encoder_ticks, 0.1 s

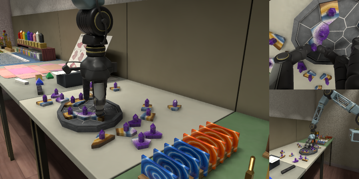R joints 16 46 9 115 -11 19 -63, 638 -76 908, 2 4 -100, 44 90 5, 14, tips 0 -20 175, 30 107 171, 0 17 178, -30 95 176. Torso joints 646. Base. Camera 279 -646 1171, 65 70 -29, 74 -68 1
2230,2569,2148,3360,1920,2261,1329,14,0,-20,175,30,107,171,0,17,178,-30,95,176,646,0,0,2048

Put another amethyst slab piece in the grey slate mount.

2231,2567,2149,3362,1920,2262,1329,17,0,-23,175,30,107,171,0,19,178,-30,95,176,646,0,0,2048
